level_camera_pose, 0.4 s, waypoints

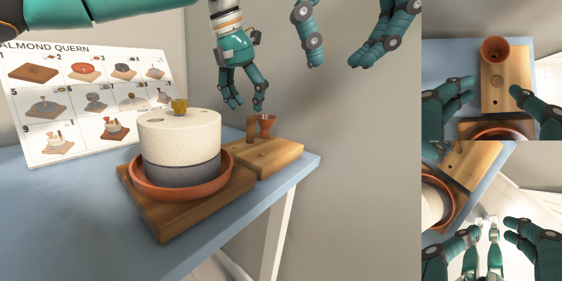R 155 -16 240, 0 100 0, 99 0 -17, 34, tips 0 -26 146, 12 24 146, -12 25 147. L 80 75 419, 32 93 20, 58 -2 -82, 49, tips 0 34 145, 12 -32 146, -12 -32 146. Base. Head 8 22. Camera 1005, 0 37 93, 100 0 0
R539496310500600500599500483034t500500500i500500500m500500500 L520519355532593520558498418049t500500500i500500500m500500500 B500500500 E500500

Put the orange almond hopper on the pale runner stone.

Rt500499500 L529529357528593526567500426050i500499500m500499500
